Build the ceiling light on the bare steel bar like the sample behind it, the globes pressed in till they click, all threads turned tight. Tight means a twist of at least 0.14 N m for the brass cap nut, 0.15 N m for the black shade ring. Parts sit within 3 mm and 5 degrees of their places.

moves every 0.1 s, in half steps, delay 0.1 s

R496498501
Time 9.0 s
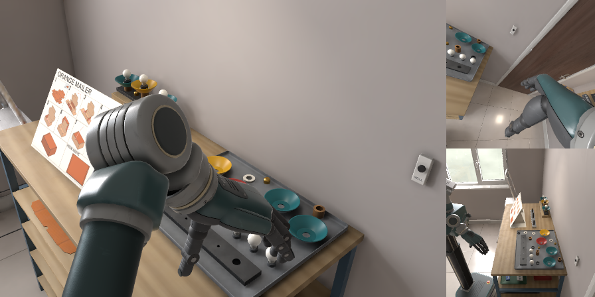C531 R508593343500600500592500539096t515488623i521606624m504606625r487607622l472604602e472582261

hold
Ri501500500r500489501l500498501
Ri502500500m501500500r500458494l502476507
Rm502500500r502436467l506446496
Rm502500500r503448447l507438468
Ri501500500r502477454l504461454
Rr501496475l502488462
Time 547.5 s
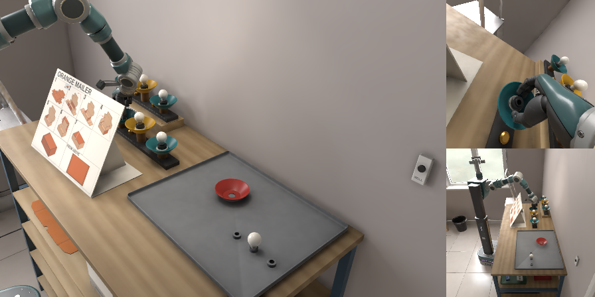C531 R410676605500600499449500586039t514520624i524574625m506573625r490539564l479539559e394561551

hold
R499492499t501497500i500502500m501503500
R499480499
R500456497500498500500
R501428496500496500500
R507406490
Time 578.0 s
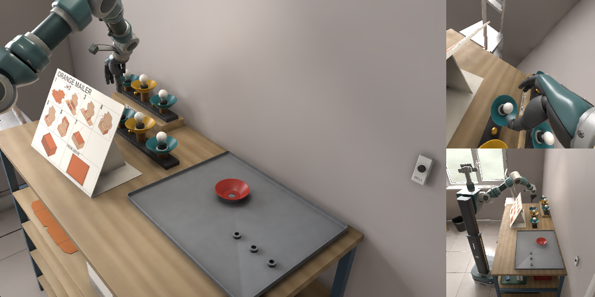C531 R408641600500600501444499583083t515498625i524596626m507596626r490540566l478539560e423546513

R487416465e479446458
R488432469i500503499e484460465
R493452479e493476476
R496472487e501492487
R498488493e504500496
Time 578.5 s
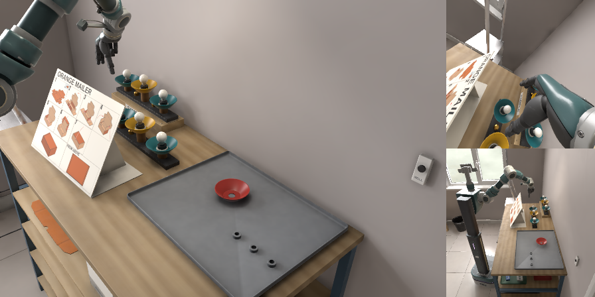C531 R405621592500600500445500583096t515488623i524604625m507607626r490540566l478539560e418532502

Re504504501
hold
hold
hold
hold
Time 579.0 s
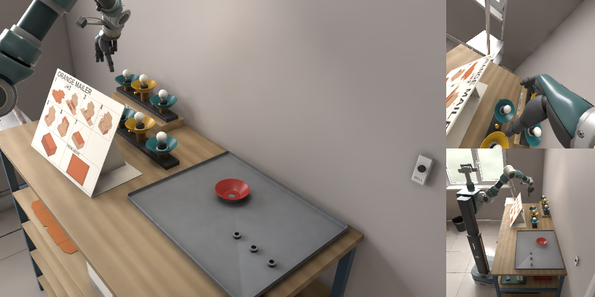C531 R405620591500600500445500583096t515488623i524606624m507607626r490540566l478539560e418531501

hold
hold
hold
hold
hold
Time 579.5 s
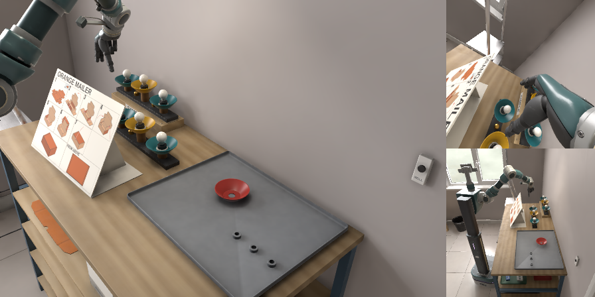C531 R405620591500600500445500583096t515488623i524606624m507607626r490540566l478539560e418531501

done
